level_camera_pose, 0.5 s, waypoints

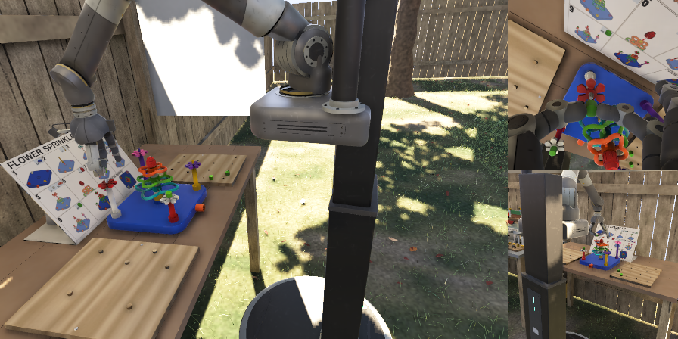R -476 378 831, -1 100 4, -26 -4 96, 11, tips 0 -20 157, 30 95 176, 0 14 159, -30 94 177. Base. Camera 559, -2 43 90, 100 5 0
R381594458499600504474496596011t500500500i500500500m500500500r500500500 B500500500

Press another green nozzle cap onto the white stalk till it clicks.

R381598458499600504474496596000t500517489m500471480r500501499
